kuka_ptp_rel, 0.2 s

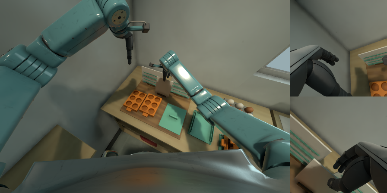R joints 48 11 -38 79 3 -93 60, 589 -171 205, -3 2 -100, 86 -50 -3, 25, tips 15 27 124, 21 66 125, 4 68 125. L joints 87 16 -66 92 48 -98 63, 544 45 413, 0 0 -100, -100 0 0, 96, tips 15 12 123, 21 -106 124, 4 -106 125. Torso joints 408. Base. Head -3 55. Camera 110 -4 674, 57 -3 -82, -5 -100 0

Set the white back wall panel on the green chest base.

R: PTP_REL {A1 -1.52, A2 -0.29, A3 -0.45, A4 -1.73, A5 -0.96, A6 2.76, A7 0.83}
R: GRIP(26.6)
R: SET_index({index_x 0.0, index_y 1.8, index_z -0.2})
